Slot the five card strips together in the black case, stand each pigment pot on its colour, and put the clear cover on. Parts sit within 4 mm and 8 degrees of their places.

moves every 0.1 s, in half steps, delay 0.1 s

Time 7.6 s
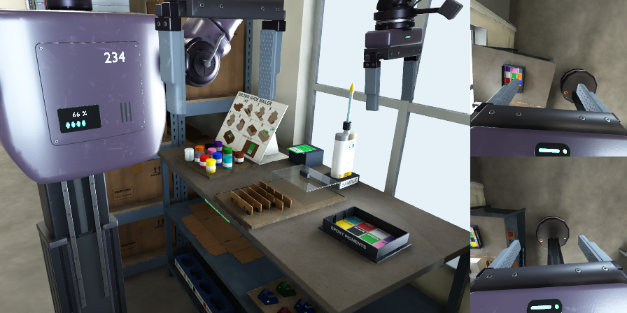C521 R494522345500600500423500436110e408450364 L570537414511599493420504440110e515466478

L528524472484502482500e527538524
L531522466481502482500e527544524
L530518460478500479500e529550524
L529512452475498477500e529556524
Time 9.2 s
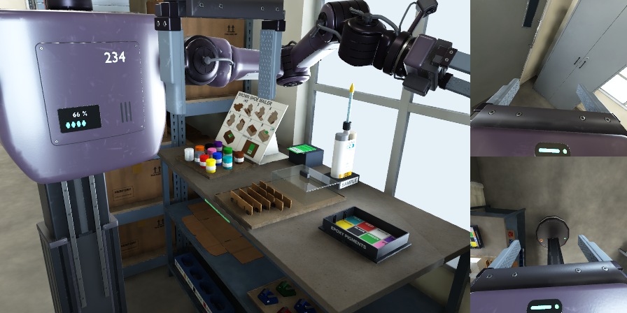C521 R494522345500600500423500436110e408450364 L592521378578523441453459422110e533527492

L501444552433454510500e493598468
L502458574433452515500e485594465
L508478592438450519500e478588464
L517506612444446524500e472582464
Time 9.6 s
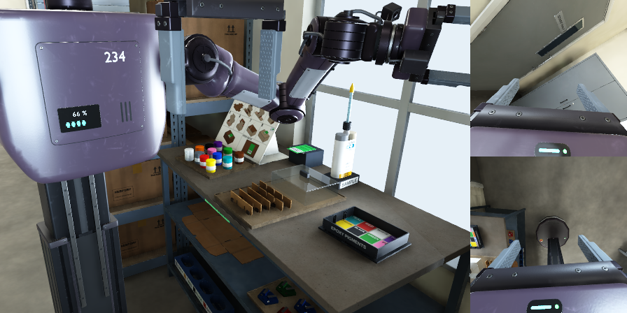C521 R494522345500600500423500436110e408450364 L593510391594506466484420442110e531550484

L527534631452444530500e465574467
L535564650462442536500e457570467
L538596668471442541500e450566472
L527630682480442546500e442564476
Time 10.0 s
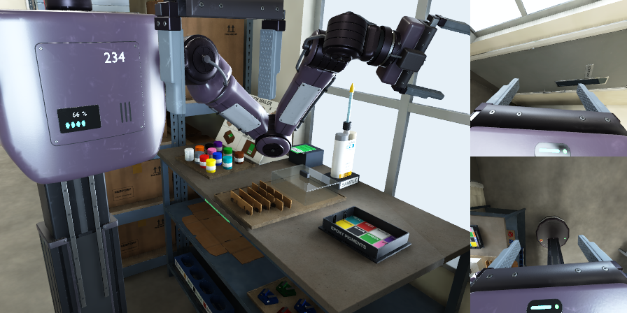C521 R494522345500600500423500436110e408450364 L600521421597525503525406475110e523570475

L508656690488442552500e435558478
L482672689490446556500e433550481
L453676684493450559500e430544484
L428670674496456559500e435534488
